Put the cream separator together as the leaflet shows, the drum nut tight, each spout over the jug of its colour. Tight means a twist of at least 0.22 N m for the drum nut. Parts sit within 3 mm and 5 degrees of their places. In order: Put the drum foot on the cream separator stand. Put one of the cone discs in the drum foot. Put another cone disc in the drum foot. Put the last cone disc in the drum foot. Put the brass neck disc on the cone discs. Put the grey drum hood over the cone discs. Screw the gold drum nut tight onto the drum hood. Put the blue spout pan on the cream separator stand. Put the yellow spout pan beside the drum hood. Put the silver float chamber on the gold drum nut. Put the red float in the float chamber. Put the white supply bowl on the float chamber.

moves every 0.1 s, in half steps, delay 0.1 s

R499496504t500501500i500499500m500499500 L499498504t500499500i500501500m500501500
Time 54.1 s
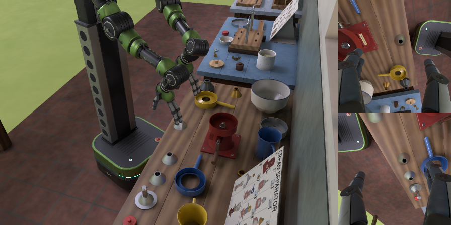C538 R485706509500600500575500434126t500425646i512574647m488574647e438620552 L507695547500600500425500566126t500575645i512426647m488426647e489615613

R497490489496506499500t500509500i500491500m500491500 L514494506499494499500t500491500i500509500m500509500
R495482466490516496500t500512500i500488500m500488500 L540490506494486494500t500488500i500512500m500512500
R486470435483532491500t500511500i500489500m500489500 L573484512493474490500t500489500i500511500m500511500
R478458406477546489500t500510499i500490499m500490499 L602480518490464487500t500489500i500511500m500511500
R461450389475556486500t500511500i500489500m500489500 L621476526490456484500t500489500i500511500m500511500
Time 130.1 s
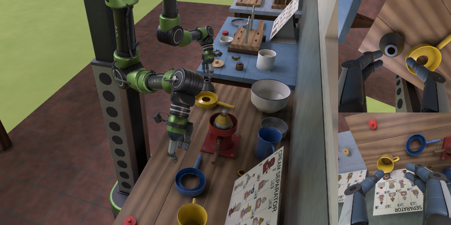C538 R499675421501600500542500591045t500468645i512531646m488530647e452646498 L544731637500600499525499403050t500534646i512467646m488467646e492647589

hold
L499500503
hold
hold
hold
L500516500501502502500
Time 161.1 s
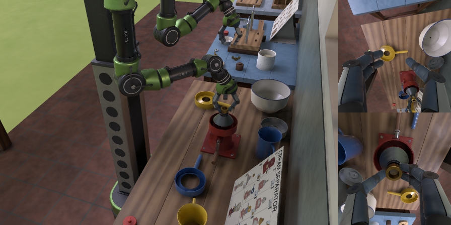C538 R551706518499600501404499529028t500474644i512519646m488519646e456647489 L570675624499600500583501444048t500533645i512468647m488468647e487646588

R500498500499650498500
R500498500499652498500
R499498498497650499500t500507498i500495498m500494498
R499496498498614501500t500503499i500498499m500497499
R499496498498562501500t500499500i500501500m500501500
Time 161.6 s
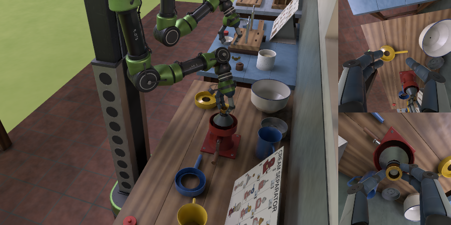C538 R551706518501600501475499597028t500475644i512519646m488519646e471646496 L570675624500600500583501444048t500533645i512468647m488468647e487646588

R499496498498490501500t500498500i500501500m500502500
R497498499498426501500t500497500i500502500m500502500
R497498497500382500500
R495500498500360500500t500499500
R497498497499352498500t500502500
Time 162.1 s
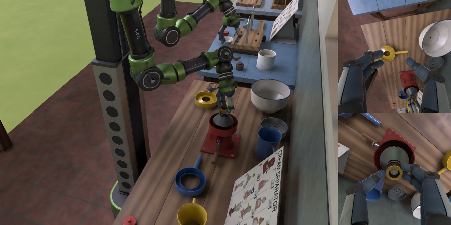C538 R551706518499600501452499588034t500471645i512522646m488522647e465647493 L570675624500600500583501444048t500533645i512468647m488468647e487646588

R499498498498350496500t500503500i500504500m500504500
R499496498500354496500t500502501
R499496498500362496500
R499496498502386495500t500498500i500496500m500495500
R502496499502428495500t500499500m500495500
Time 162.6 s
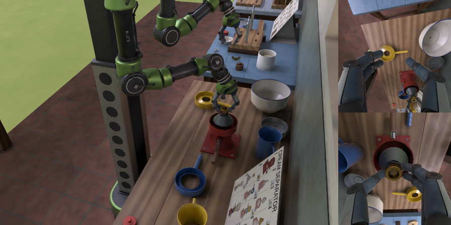C538 R551706517498600500400498508036t500472646i512525646m488526647e453647488 L570675624499600500583501444048t500533645i512468647m488468647e487646588

Rt500499500m500495500
Ri500496500m500495500
R498500501501516497500t500501500i500501500m500499500
R498500501500556500500t500504499i500498499m500497499
R498500501500594500500t500508498i500496498m500495498
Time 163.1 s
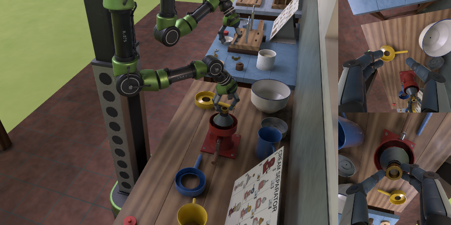C538 R551706517500600500400500490032t500471645i512521646m488521647e452647487 L570675624500600500583501444048t500533645i512468647m488468647e487646588

R500498500500624500500t500510497i500493498m500493497
R500498500499640498500t500507498i500496499m500495498
R502498499498648496500t500508498i500496499m500494498
R502498499498652496500
R502498499497652499500i500495499m500493498
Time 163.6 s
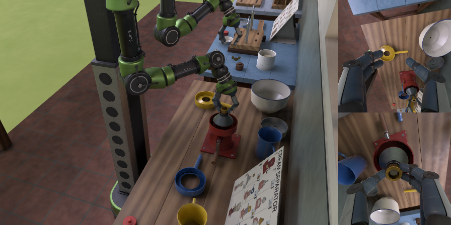C538 R551706518499600501428499569028t500474644i512519645m488519646e463647492 L570675624499600500583501444048t500533645i512468647m488468647e487646588

R499498498497642499500t500505499i500497500m500495499
R499496498498600501500t500501500i500499500m500498500
R499498498498542501500t500499500i500501500m500501500
R499498498498470501500t500497500i500502500m500502500
R497498499500410500500t500498500
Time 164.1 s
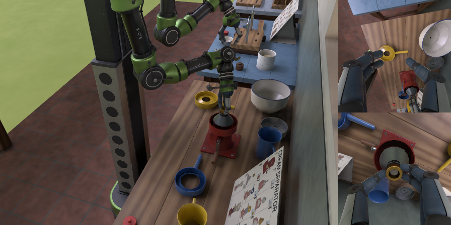C538 R552706518501600500489500599030t500473645i512520646m488521647e472646496 L570675624499600500583501444048t500533645i512468647m488468647e487646588

R497498497500374500500
R495498498500356500500t500502500i500499499
R497498497499350498500t500503500
R497498499498350496500
R499498498500356496500
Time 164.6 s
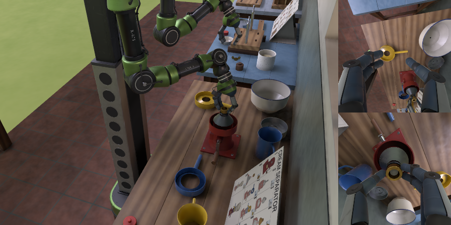C538 R551706517498600500418498557031t500473645i512521645m488522646e458647489 L570675624500600500583501444048t500533645i512468647m488468647e487646588

R500498500500364496500
R500496500502396495500
Rt500503499
R500496500502472495500
R500498500
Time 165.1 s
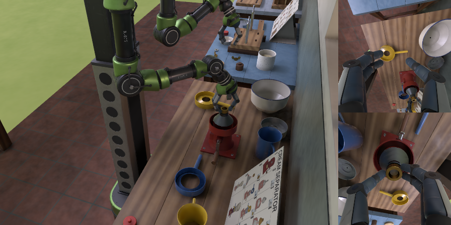C538 R551706517500600500401500487031t500474645i512521645m488522646e452647487 L570675624499600500583501444048t500533645i512468647m488468647e487646588

hold
hold
Rt500500501i500502501
R497498499500502500500t500502500i500499500m500497499
Rt500506499i500496500m500494499
R498500501500510500500t500507498i500495499m500494498
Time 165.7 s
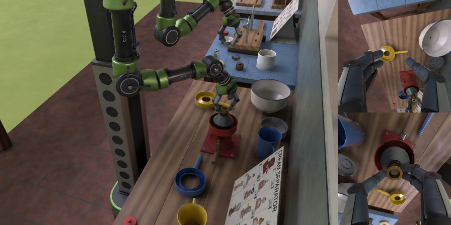C538 R551706517501600500401501485030t500475645i512521646m488521646e452647487 L570675624500600500583501444048t500533645i512468647m488468647e487646588

R498500501500542500500t500503499i500499500m500497499
R497500499500580500500t500504499i500498500m500496499
R497500499500614500500
R498500501500634500500t500506499i500497499m500495499
R500498500499646498500t500507498i500496499
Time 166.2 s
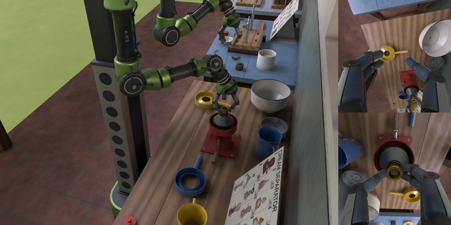C538 R551706517499600501407499537028t500475645i512520646m488520646e456647489 L570675624500600500583501444048t500533645i512468647m488468647e487646588

R500498500499650498500t500508498i500496499m500494499
R502498499499652498500t500509498i500495499
R500498500497652499500t500508498i500496499
R500498500497618499500t500503499i500498499m500497499
Rt500499500i500501500m500500499
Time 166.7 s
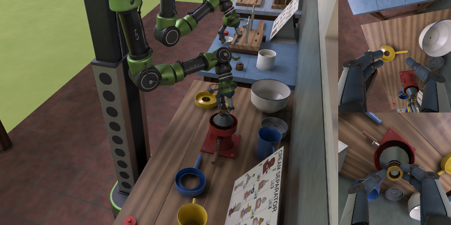C538 R551707518501600501481499598028t500476645i512520646m488521646e470646495 L570675624499600500583501444048t500533645i512468647m488468647e487646588

R497498499498498501500t500498500i500502500m500502500
R497498499500432500500t500498500i500502500m500502500
R497498499500384500500
R497498499500360500500t500499500
R497498499499352498500
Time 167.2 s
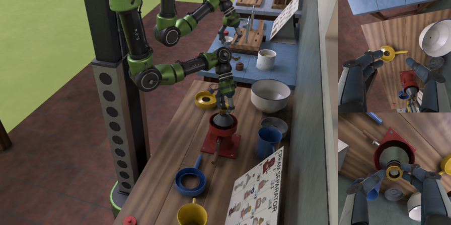C538 R551707518499600501445499584033t500473645i512522646m488523646e465647493 L570675624500600500583501444048t500533645i512468647m488468647e487646588

R497498497499350498500
R499498498498354496500
R499496498500362496500
R502496499501382493500t500499501i500497501m500496501
R502496499502424495500
